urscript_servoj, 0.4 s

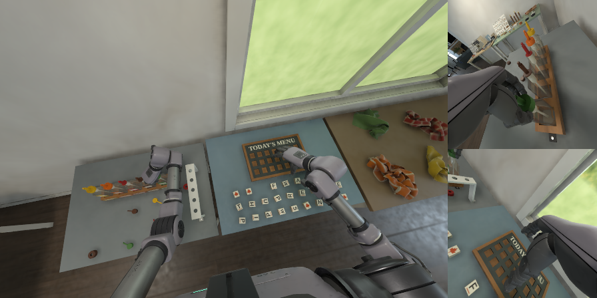R joints -27 42 131 35 -58 1, 350 -330 1092, 0 0 -100, 91 42 0, 96, tips 15 -12 123, 26 105 124, 5 106 125, -16 106 122, -40 102 103. L joints 19 -6 59 -37 -97 121, 452 324 954, 0 0 -100, 45 -89 0, 35, tips 15 -20 124, 22 -69 125, 5 -70 125, -11 -41 66, -27 -38 59. Torso joints 702. Base. Camera 215 -11 1789, 35 -7 -93, -20 -98 0
servoj([-0.4782, 0.7253, 2.2904, 0.6190, -1.0176, 0.0223]) # right
rq_move(0) # right
set_thumb([0.015, -0.012, 0.123]) # right
set_index([0.026, 0.105, 0.124]) # right
set_middle([0.005, 0.106, 0.125]) # right
set_ring([-0.016, 0.106, 0.122]) # right
set_little([-0.040, 0.102, 0.103]) # right
servoj([0.3333, -0.0985, 1.0260, -0.6499, -1.6996, 2.1138]) # left
rq_move(163) # left
set_thumb([0.015, -0.020, 0.124]) # left
set_index([0.022, -0.069, 0.125]) # left
set_middle([0.005, -0.070, 0.125]) # left
set_ring([-0.011, -0.041, 0.066]) # left
set_little([-0.027, -0.038, 0.059]) # left
set_torso([0.702])
set_base([0.000, 0.000, 0.0000])

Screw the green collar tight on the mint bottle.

servoj([0.1444, -0.1093, 1.2628, -0.7652, -1.4002, 1.6085]) # left
rq_move(213) # left
set_thumb([0.015, -0.035, 0.121]) # left
set_index([0.022, -0.064, 0.124]) # left
set_middle([0.005, -0.062, 0.123]) # left
set_ring([-0.011, -0.041, 0.063]) # left
set_little([-0.027, -0.038, 0.056]) # left
